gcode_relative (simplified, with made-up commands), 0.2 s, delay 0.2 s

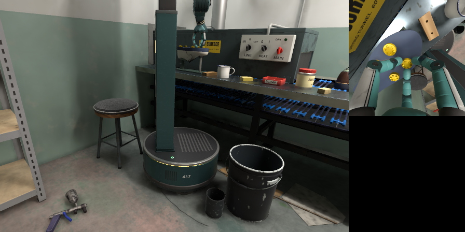R 164 340 883, -1 -1 -100, -56 -83 1, 25, tips 0 -21 152, 18 10 152, -18 10 152. Base. Camera -197 -1219 910, 11 93 -35, 99 -11 3

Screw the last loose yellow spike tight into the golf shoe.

G91 G1 X0.0 Y-0.8 Z-0.7 A-0.2 B0.2 C-12.3 S7.3
M100 (thumb) 0.0 6.9 -2.9
M100 (index) -8.1 -4.8 -4.0
M100 (middle) 8.1 -4.8 -3.9
